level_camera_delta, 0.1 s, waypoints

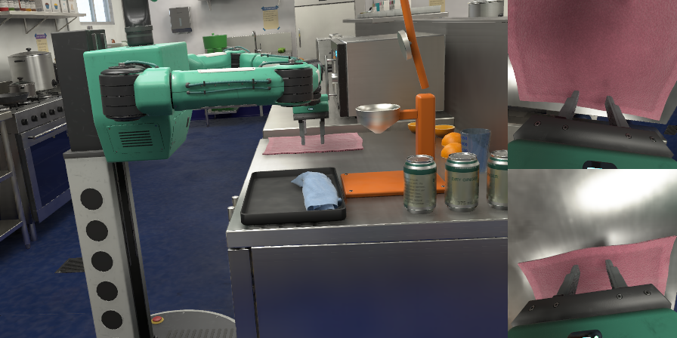R 159 371 1659, 1 100 0, -99 1 12, 50. L 182 373 1842, 0 100 -1, -99 1 13, 51. Base. Camera 408, -2 26 96, 100 8 0

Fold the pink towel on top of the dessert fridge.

R499518500500497500500 L501515501500499501500 B499499500
